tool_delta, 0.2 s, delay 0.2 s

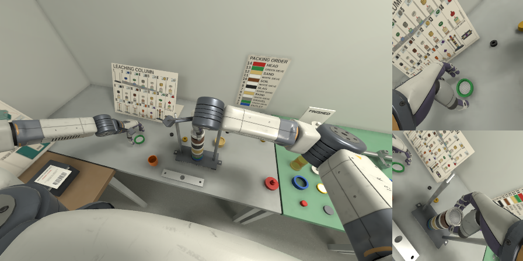R 7 438 348, 4 100 0, -14 0 99, 48, tips 15 15 124, 24 78 125, 6 77 125, -10 42 56, -22 41 51. L -319 607 452, 0 100 0, -26 0 -97, 77, tips 15 -1 124, 24 -93 125, 6 -93 125, -10 -40 65, -21 -39 60. Base. Head 15 51. Camera 654, 0 78 63, 100 0 0

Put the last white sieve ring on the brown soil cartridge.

R501500509500500500486t500527493i498485497m500487496r500501499l500500500 L500500500500500500501t500501500i500500500m500500500r500500500l500500500 B500500500
